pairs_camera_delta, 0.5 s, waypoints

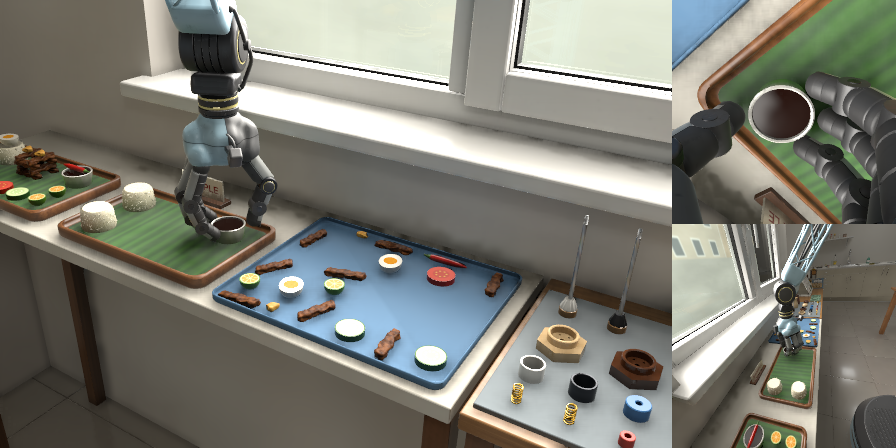R -177 -11 1089, -1 89 46, -95 13 -29, 61, tips 0 -45 176, 30 25 178, 0 39 178, -30 20 179. Camera 1336, 2 -89 -45

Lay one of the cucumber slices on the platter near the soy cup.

position x=+25 y=-37 z=-46 rotation rx=-0.3 ry=+0.1 rz=-0.3 grip=+11 thumb thumb_x=+0 thumb_y=-5 thumb_z=+0 index index_x=+0 index_y=+17 index_z=+0 middle middle_x=+0 middle_y=+6 middle_z=+0 ring ring_x=+0 ring_y=+22 ring_z=+0
